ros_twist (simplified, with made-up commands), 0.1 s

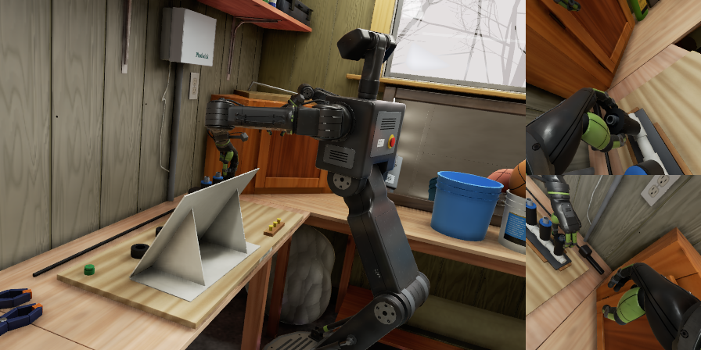R 518 -207 331, 0 0 -100, 83 56 0, 35, tips 15 22 124, 24 72 126, 6 72 126, -10 40 66, -22 39 60. L 536 67 173, 0 0 -100, -31 95 0, 49, tips 16 -15 124, 24 -79 125, 6 -80 126, -9 -42 56, -22 -42 51. Base. Camera -572 1315 584, 58 -78 -24, -78 -62 12

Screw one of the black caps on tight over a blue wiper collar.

right_twist: {linear: {x: 0.002, y: 0.005, z: 0.000}, angular: {x: 0.00, y: 0.00, z: 0.00}}
right_gripper: {position: 0.034}
right_thumb: {thumb_x: 0.000, thumb_y: 0.000, thumb_z: 0.000}
right_index: {index_x: 0.000, index_y: 0.000, index_z: 0.000}
right_middle: {middle_x: 0.000, middle_y: 0.000, middle_z: 0.000}
right_ring: {ring_x: 0.000, ring_y: 0.000, ring_z: 0.000}
right_little: {little_x: 0.000, little_y: 0.000, little_z: 0.000}
left_twist: {linear: {x: 0.007, y: -0.006, z: -0.009}, angular: {x: 0.01, y: 0.01, z: 0.71}}
left_gripper: {position: 0.058}
left_thumb: {thumb_x: 0.000, thumb_y: 0.000, thumb_z: 0.000}
left_index: {index_x: -0.009, index_y: -0.022, index_z: 0.001}
left_middle: {middle_x: 0.000, middle_y: -0.022, middle_z: -0.010}
left_ring: {ring_x: -0.001, ring_y: 0.017, ring_z: 0.022}
left_little: {little_x: 0.000, little_y: 0.000, little_z: 0.000}
cmd_vel: {linear: {x: 0.000, y: 0.000}, angular: {z: 0.00}}
